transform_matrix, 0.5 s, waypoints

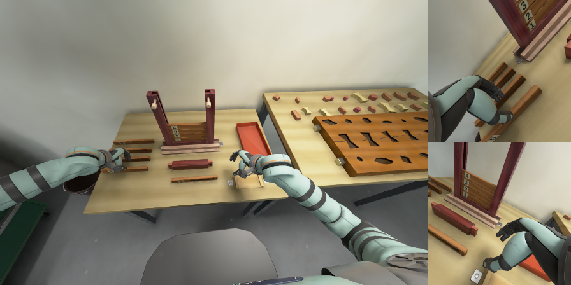R 400 -124 837, 1 39 -92, 100 -3 0, 49, tips 13 8 104, 18 70 106, 3 70 106. L 484 328 789, -3 0 -100, -100 7 3, 30, tips 13 -17 105, 17 -60 106, 4 -61 105. Base. Camera 146 -8 1344, 60 -8 -80, -11 -99 2
right matrix: 0.024 1.000 0.012 0.400 0.921 -0.027 0.388 -0.124 0.389 0.002 -0.921 0.837; gripper: 0.049; thumb: 0.013 0.008 0.104; index: 0.018 0.070 0.106; middle: 0.003 0.070 0.106
left matrix: -0.069 -0.997 -0.032 0.484 -0.998 0.069 -0.003 0.328 0.005 0.032 -0.999 0.789; gripper: 0.030; thumb: 0.013 -0.017 0.105; index: 0.017 -0.060 0.106; middle: 0.004 -0.061 0.105
base: 0.000 0.000 0.000

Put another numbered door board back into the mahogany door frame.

right matrix: 0.024 1.000 0.013 0.400 0.921 -0.027 0.388 -0.124 0.388 0.002 -0.922 0.837
left matrix: -0.068 -0.997 -0.033 0.483 -0.998 0.068 0.003 0.359 -0.001 0.033 -0.999 0.775; thumb: 0.013 -0.017 0.104; index: 0.018 -0.061 0.105
